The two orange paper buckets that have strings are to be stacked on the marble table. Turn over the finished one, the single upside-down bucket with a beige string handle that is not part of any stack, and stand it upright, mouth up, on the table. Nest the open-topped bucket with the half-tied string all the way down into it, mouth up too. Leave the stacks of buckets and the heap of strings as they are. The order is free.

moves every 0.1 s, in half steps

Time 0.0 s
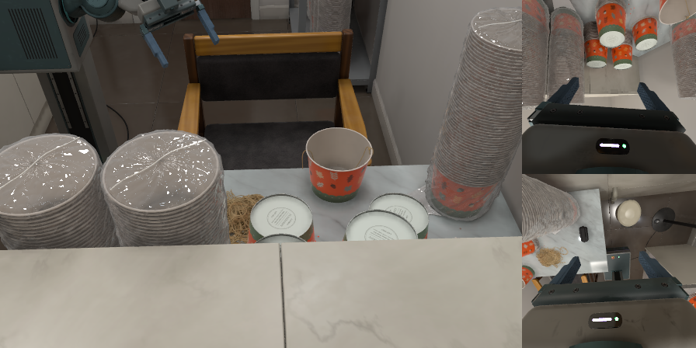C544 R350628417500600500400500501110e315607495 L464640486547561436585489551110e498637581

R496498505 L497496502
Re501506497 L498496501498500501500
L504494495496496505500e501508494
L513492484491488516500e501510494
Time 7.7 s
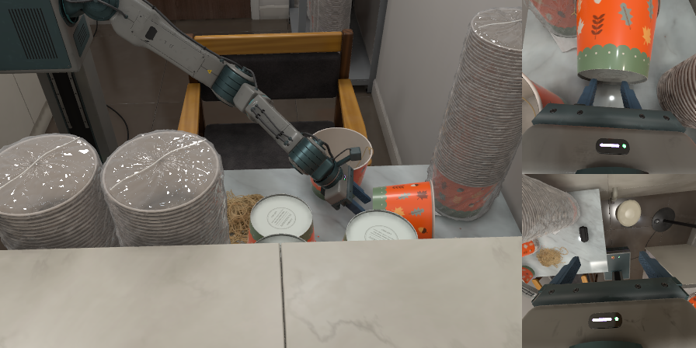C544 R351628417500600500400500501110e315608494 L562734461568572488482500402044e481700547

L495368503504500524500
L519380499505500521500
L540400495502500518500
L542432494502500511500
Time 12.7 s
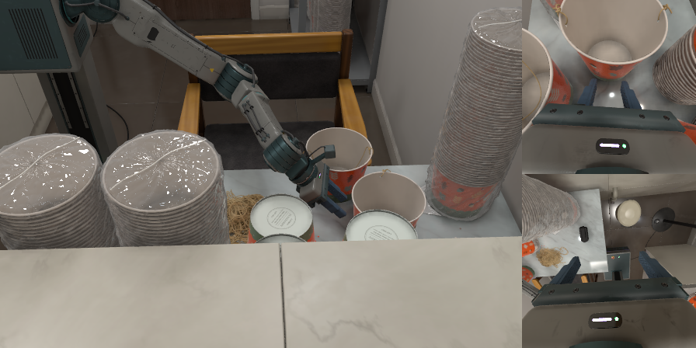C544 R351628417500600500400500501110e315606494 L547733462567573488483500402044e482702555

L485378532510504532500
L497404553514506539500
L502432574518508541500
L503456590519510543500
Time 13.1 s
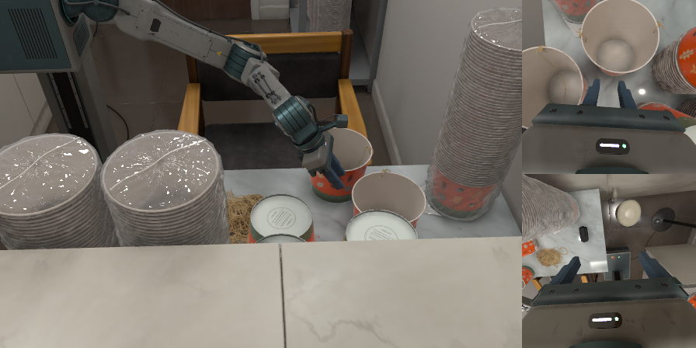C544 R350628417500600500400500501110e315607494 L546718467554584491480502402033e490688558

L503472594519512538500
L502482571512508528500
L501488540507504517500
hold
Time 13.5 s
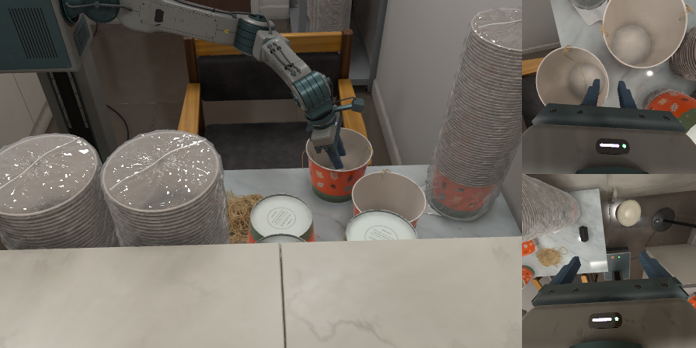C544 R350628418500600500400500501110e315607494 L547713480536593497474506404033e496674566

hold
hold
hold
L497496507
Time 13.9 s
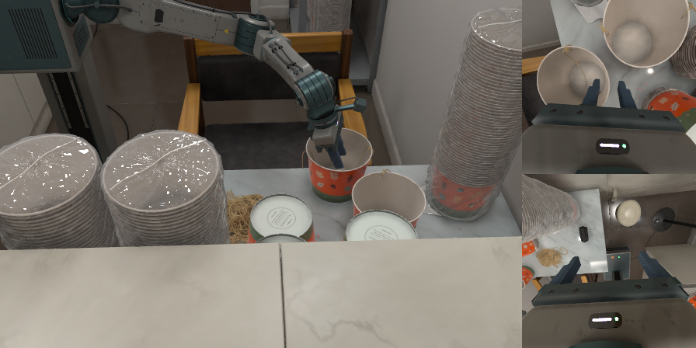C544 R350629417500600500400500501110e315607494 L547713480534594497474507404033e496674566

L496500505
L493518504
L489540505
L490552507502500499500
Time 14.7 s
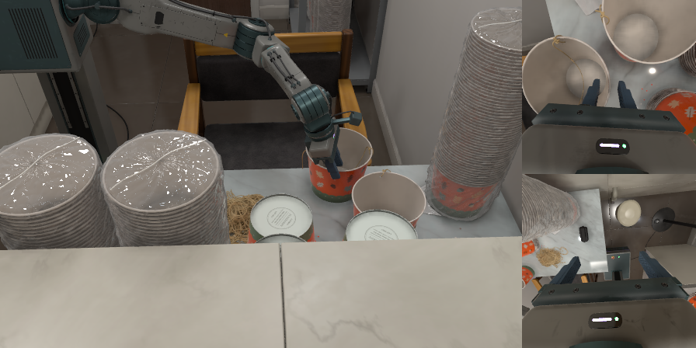C544 R350628417500600500400500501110e315608494 L546723481535594498474508404033e495677567

L497498502499500498467
hold
hold
hold
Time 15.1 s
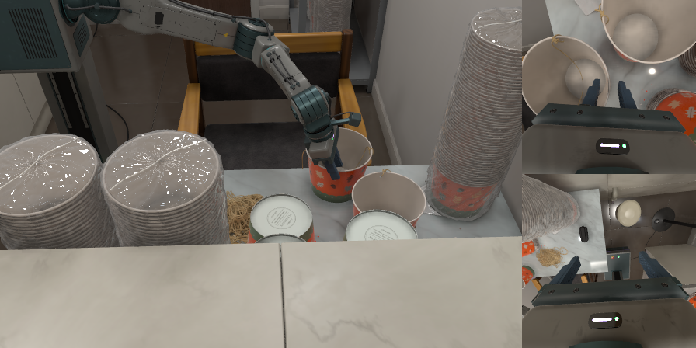C544 R350628417500600500400500501110e315608494 L546723481535593498474507404033e495677567

hold
hold
hold
L498496504
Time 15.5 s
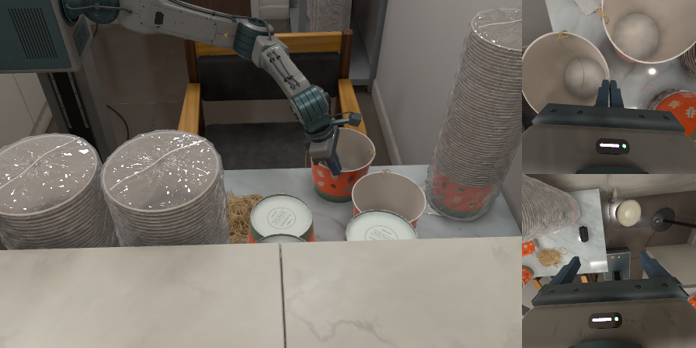C544 R350628417500600500400500501110e315608494 L546723481536593498474507404003e495677567

L498492504
L498472504
L498446504500502500500
L497412502500504500500
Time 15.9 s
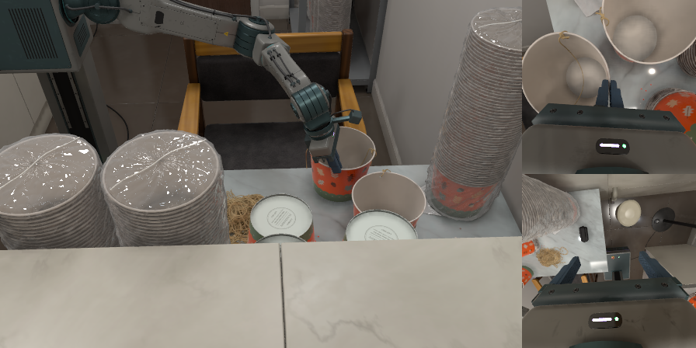C544 R351628417500600500400500501110e315608494 L546720481535594498474507404003e496676568

L497386499500506500500
L495368496500508500500
L496360493500510500500
L496366491500512500500
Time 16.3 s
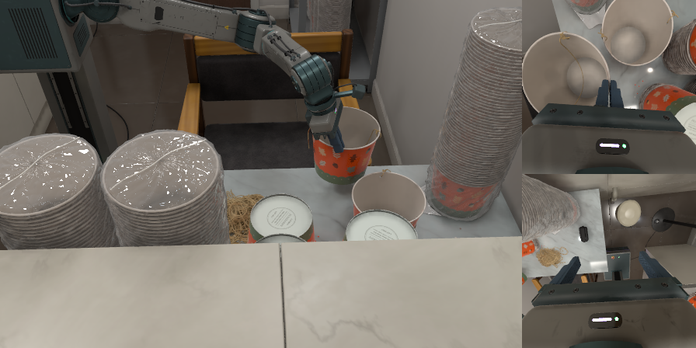C544 R350628417500600500400500501110e315608494 L545701479535594496470507405003e496670565

L497382492500512500500
L497418495
hold
hold
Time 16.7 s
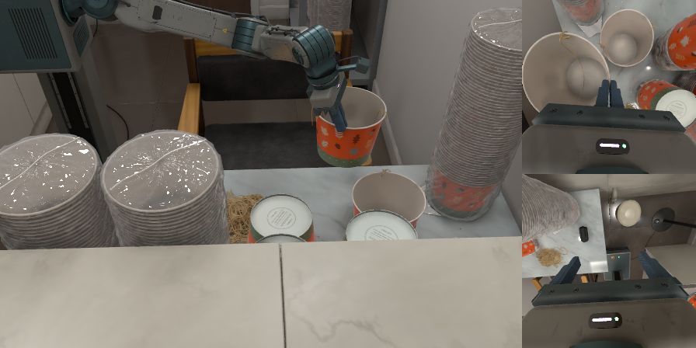C544 R350628417500600500400500501110e315608494 L545686478534594494465507407003e495671558

L498494504
hold
hold
hold
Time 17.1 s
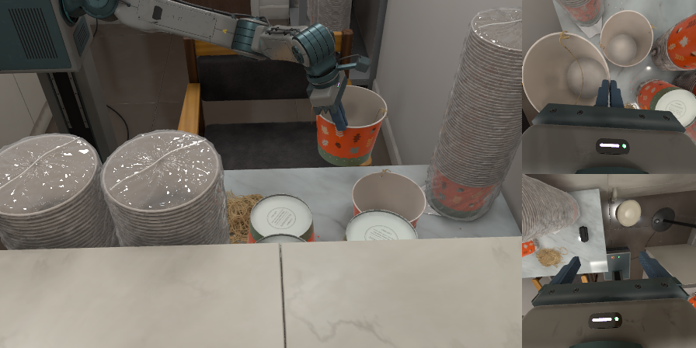C544 R350628417500600500400500501110e315608494 L545686478535594494465507407003e495672558

hold
hold
hold
hold
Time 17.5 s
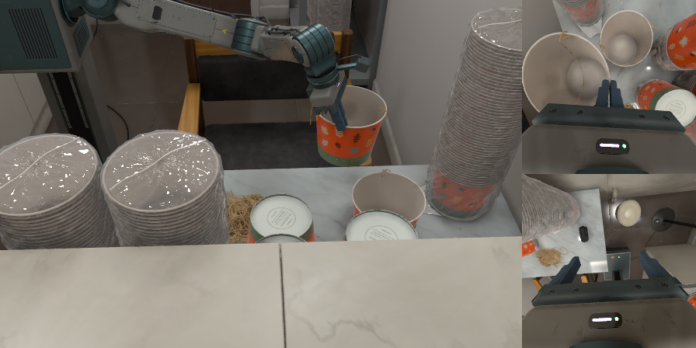C544 R350628417500600500400500501110e315608494 L545686478535594494465507407003e495672558

hold
hold
hold
hold
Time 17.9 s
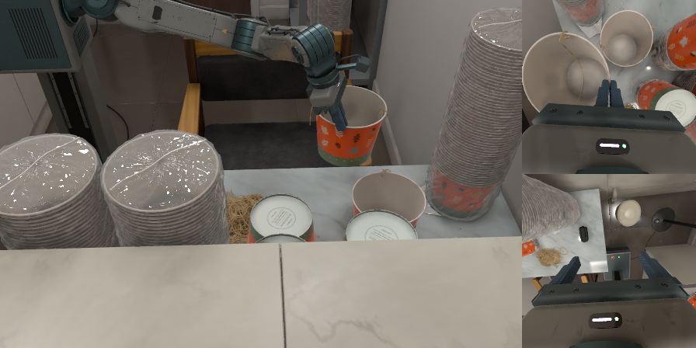C544 R350628417500600500400500501110e315608494 L545686478535594494465507407003e495672558

hold
hold
L503492486500516500500
L508490466502532499500
L512488451502546499500
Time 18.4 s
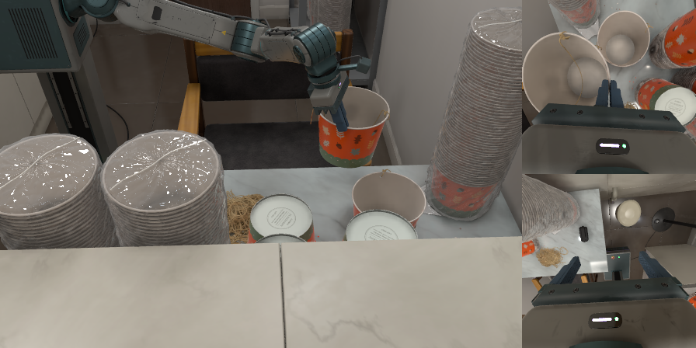C544 R350628417500600500400500501110e315608494 L546685476534594492458507410003e494673555

L515488444501550497500
L515490444501550497500
L515490444501550497500
L513492445501550497500
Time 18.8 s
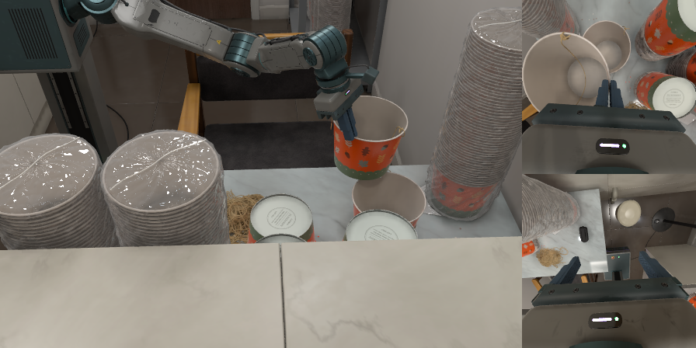C544 R350628417500600500400500501110e315608494 L549684466531594483434508425003e490675543

L512494443501552497500
L512496443501552497500
L512502443501550497500
L512520446501548497500
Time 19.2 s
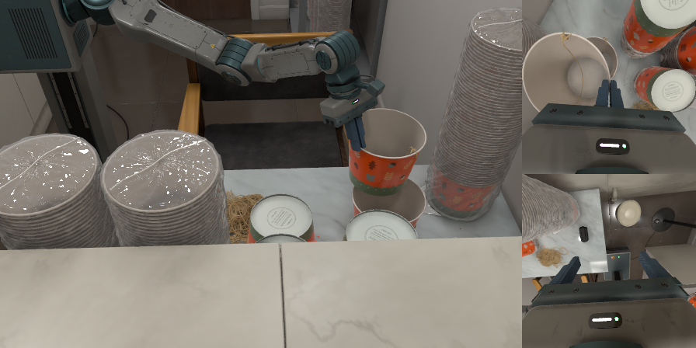C544 R350628417500600500400500501110e315608494 L552684456525594475416509447003e486673532

L510544450501546497500
L506580467501532497500
L503608483499518498500
L501622497
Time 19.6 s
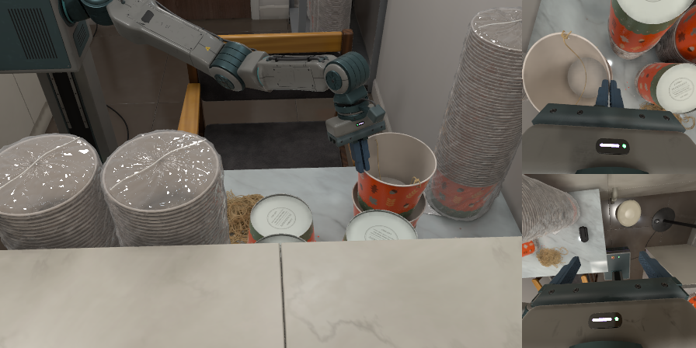C544 R350628417500600500400500501110e315608494 L553693450521594471407510465003e483674528

L499616503
L498600504
L496584505
L495568503
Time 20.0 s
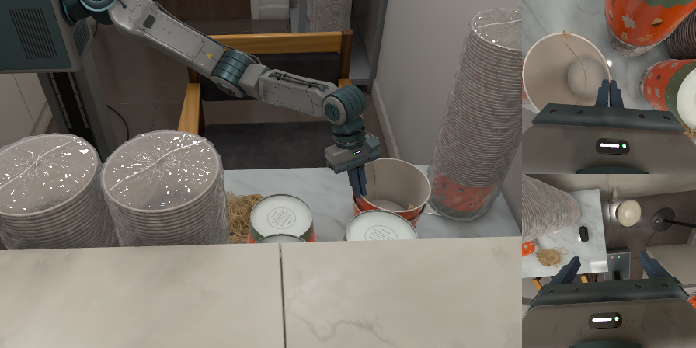C544 R351628417500600500400500501110e315608494 L553714449520593470406510466003e483681532

L495552503500500500530
L497532502
hold
hold
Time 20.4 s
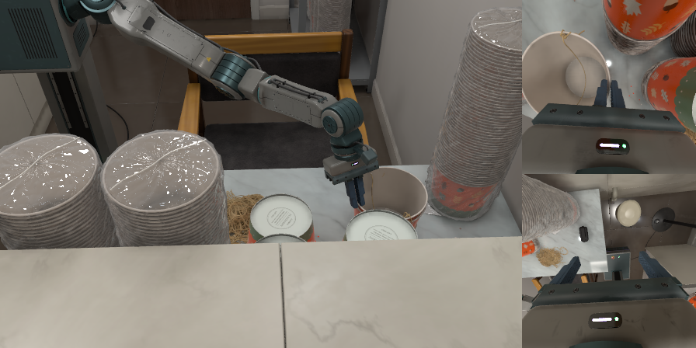C544 R350628417500600500400500501110e315608494 L553721449520593470406510466018e482684533

hold
hold
L496490505
L496470505
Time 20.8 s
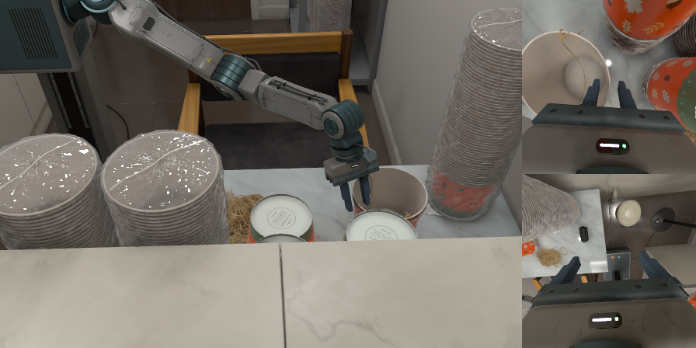C544 R351628417500600500400500501110e315608494 L553721449520593470406509466033e482684533

L500450507499498498540
L511438524496492501540
L525440544492484503540
L542458568490474507540
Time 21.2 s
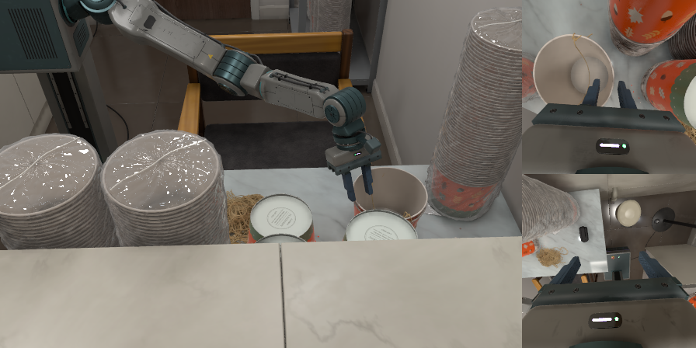C544 R350628417500600500400500501110e315608494 L555713452521593470408509463033e485682535

L551472582488468508540
L551484582487468509540
L544488572487470506537
L528490549
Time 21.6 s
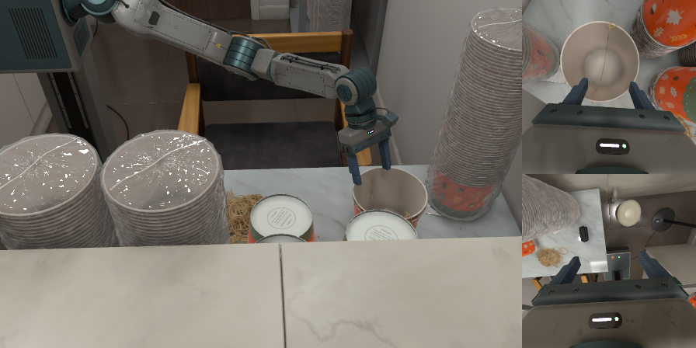C544 R351628417500600500400500501110e315608494 L564710464522592467415502447088e490678547

hold
hold
hold
hold
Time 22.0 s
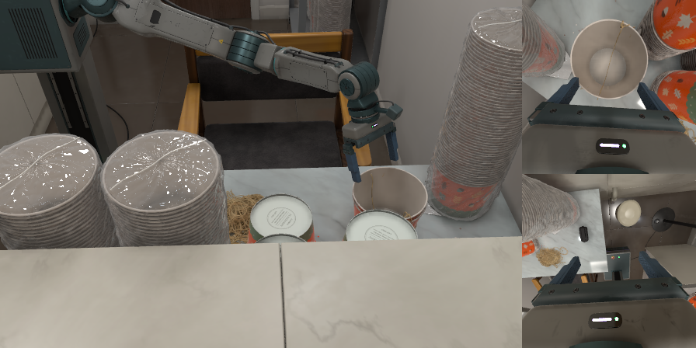C544 R350628417500600500400500501110e315608494 L565710467523591467418500443110e492677551

hold
hold
hold
hold
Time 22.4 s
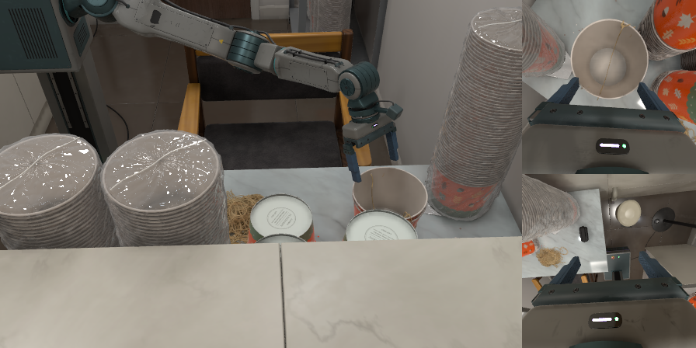C544 R350628417500600500400500501110e315608494 L566710467523591467418500443110e492677551

hold
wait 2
L500512507500510500500
L502528511500520500500
L503542512500520500500
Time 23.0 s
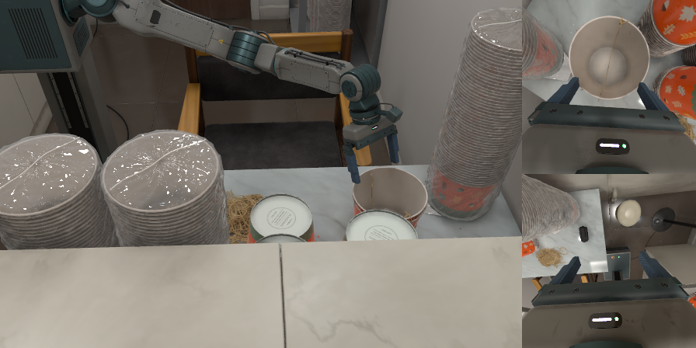C544 R350628417500600500400500501110e315608494 L566712467522591466415500447110e492677551

L504546509498516501500
L500544507
L498538504
L495532503
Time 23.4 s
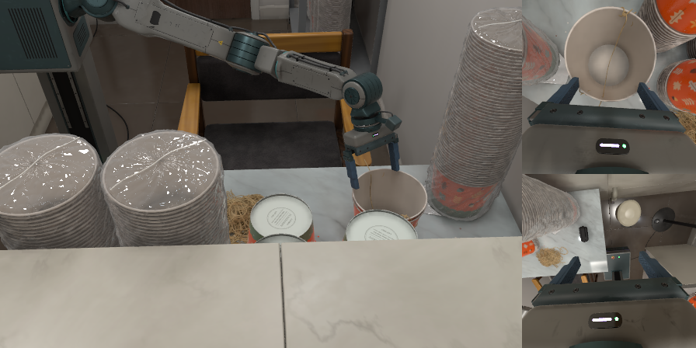C544 R350628417500600500400500501110e315608494 L567718468519591463412500453110e492679552

L497536502
L498534501
L500534500
hold
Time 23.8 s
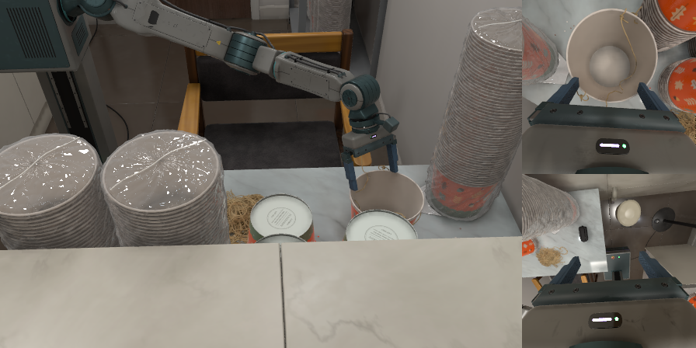C544 R349628418500600500400500501110e316608494 L566720468520591463412500453110e491680551

hold
hold
hold
L501494502
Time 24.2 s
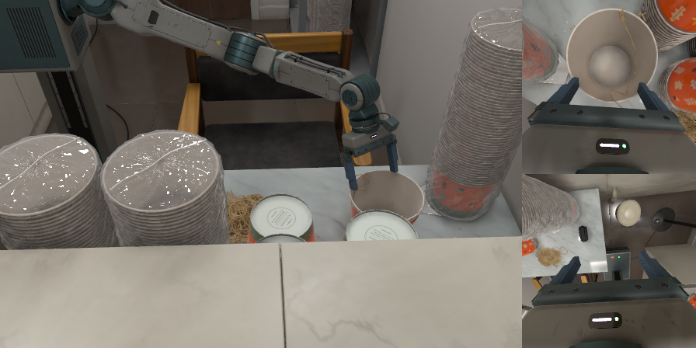C544 R349628418500600500400500501110e316608494 L566719469520591463412500453110e491680551

L499462503
L495426511
L488390525
Re499492506 L479380536
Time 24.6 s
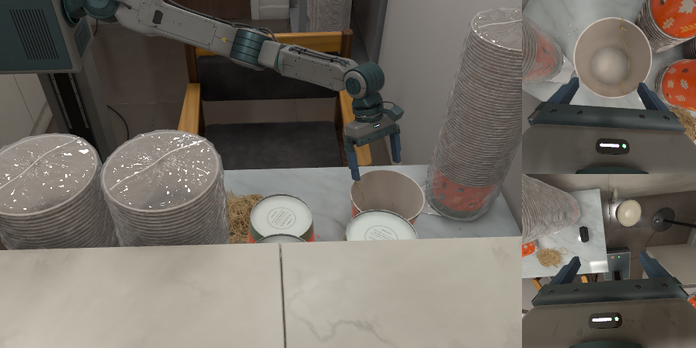C544 R351629417499600501400499500110e316608494 L566709470519591464412499453110e493676554

L475394538
R491498511 L480432528
Re503504501
hold
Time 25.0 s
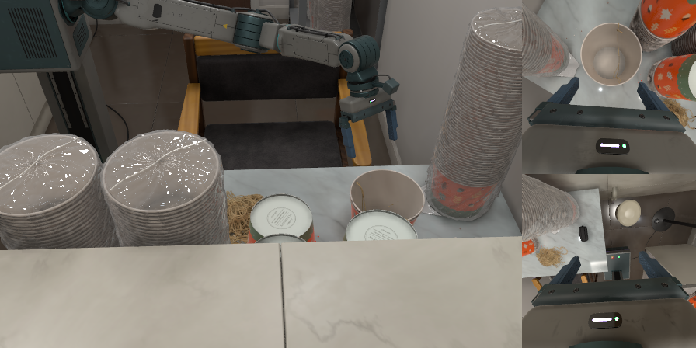C544 R350628418500600500400500501110e315606495 L563698474519591464412500453110e496669561

hold
R496500505
L494492506
hold
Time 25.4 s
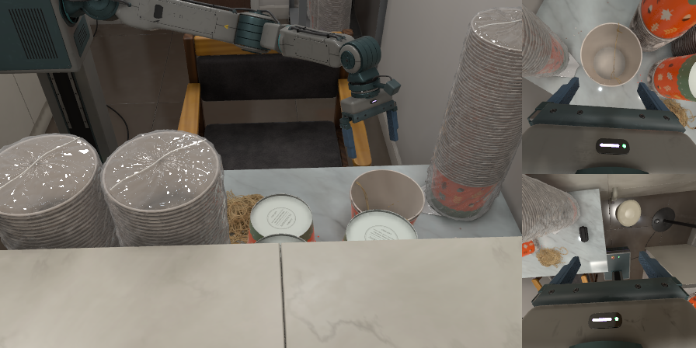C544 R350628417500600500400500501110e315607494 L564698474519591464412499453110e496669561

hold
hold
hold
hold
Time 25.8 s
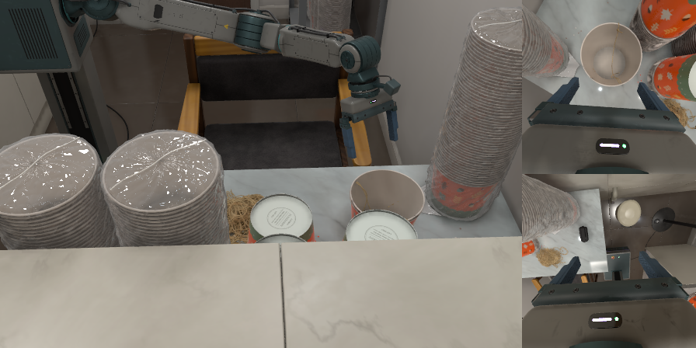C544 R350629417500600500400500501110e315607494 L564699474519591464412499453110e496669561

hold
hold
hold
hold
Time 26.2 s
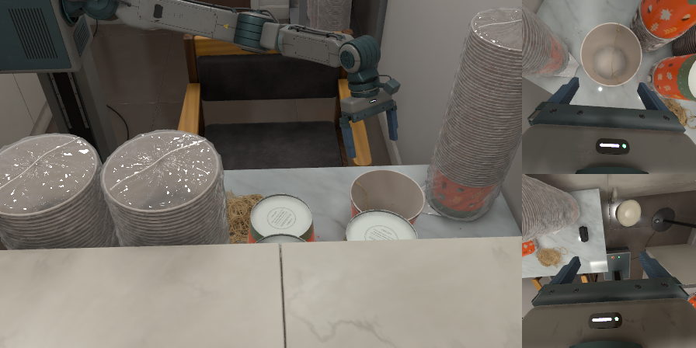C544 R350628417500600500400500501110e315607494 L564698474519591464412499453110e496669561

hold
hold
hold
hold
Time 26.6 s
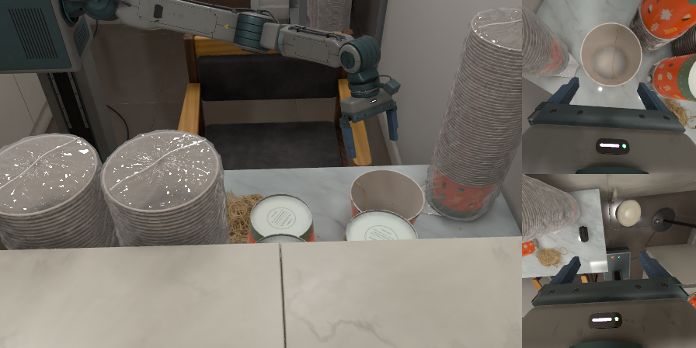C544 R350628417500600500400500501110e315607494 L564698474519591464412499453110e496669561

hold
hold
hold
hold
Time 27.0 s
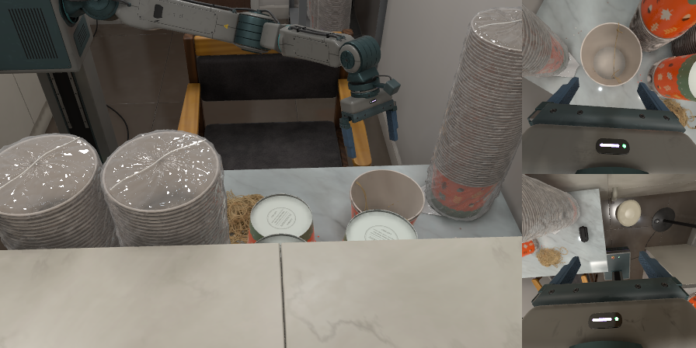C544 R350628417500600500400500501110e315607494 L564698474519591464412499453110e496669561

hold
hold
hold
hold
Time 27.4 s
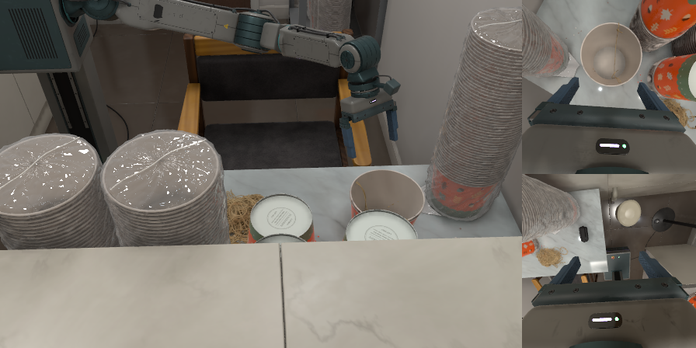C544 R350628417500600500400500501110e315607494 L564698474519591464412499453110e496669561

hold
hold
hold
hold
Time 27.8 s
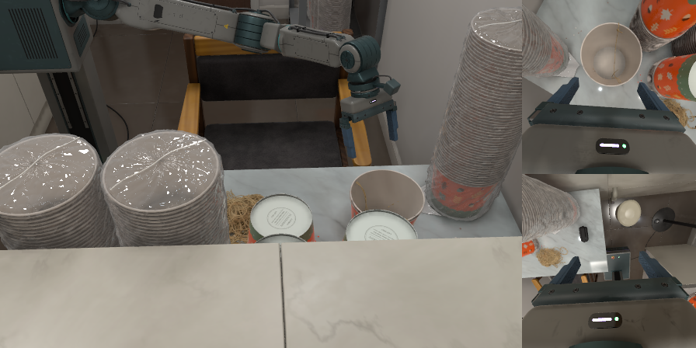C544 R350628417500600500400500501110e315607494 L564698474519591464412499453110e496669561

hold
hold
hold
hold
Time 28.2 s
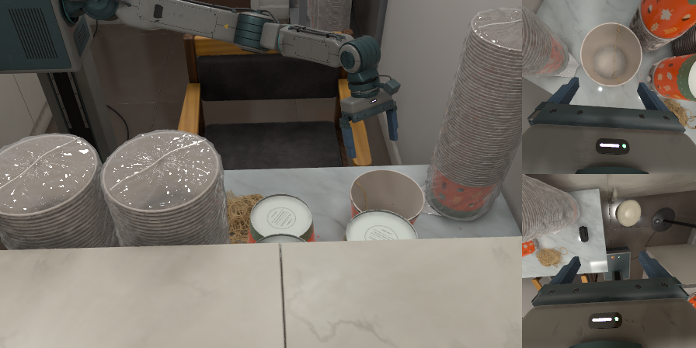C544 R350628417500600500400500501110e315607494 L564698474519591464412499453110e496669561

hold
hold
hold
hold
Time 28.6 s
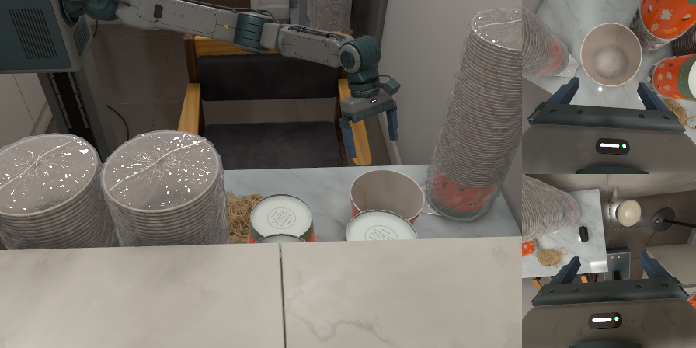C544 R350628417500600500400500501110e315607494 L564698474519591464412499453110e496669561

done
